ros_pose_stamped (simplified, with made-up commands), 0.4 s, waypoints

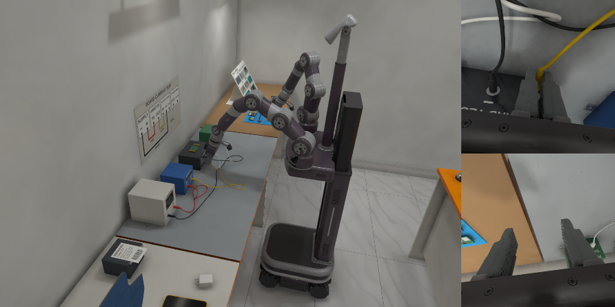R 296 -349 960, 43 0 -90, 0 100 0, 60. L 570 115 849, 28 0 -96, 0 100 0, 9. Base. Camera 49 1699 1869, 21 -84 -50, -97 -25 2
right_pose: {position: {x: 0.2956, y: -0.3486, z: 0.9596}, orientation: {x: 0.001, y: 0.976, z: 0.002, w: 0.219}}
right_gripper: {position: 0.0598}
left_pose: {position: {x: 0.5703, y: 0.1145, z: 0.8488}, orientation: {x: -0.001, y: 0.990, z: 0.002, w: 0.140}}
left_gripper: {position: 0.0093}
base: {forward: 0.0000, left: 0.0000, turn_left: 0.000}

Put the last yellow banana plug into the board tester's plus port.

right_pose: {position: {x: 0.2957, y: -0.3488, z: 0.9594}, orientation: {x: 0.001, y: 0.976, z: 0.002, w: 0.219}}
left_pose: {position: {x: 0.5807, y: 0.1150, z: 0.8490}, orientation: {x: 0.000, y: 0.990, z: 0.002, w: 0.141}}
left_gripper: {position: 0.0005}
base: {forward: -0.0001, left: 0.0000, turn_left: 0.000}
